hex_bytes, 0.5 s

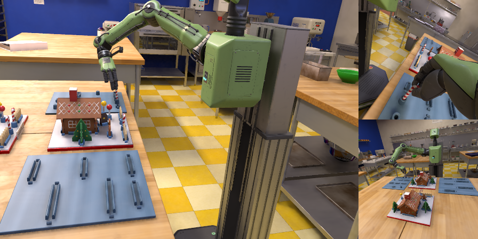R -268 382 1327, 19 97 -12, 24 -17 -96, 1, tips 16 38 125, 24 55 125, 7 53 126, -10 40 59. Base. Camera 471, 3 36 93, 100 -8 0

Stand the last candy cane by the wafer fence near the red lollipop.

8198137587EA8197DDFFF800800800800800800800800800800800800800800800
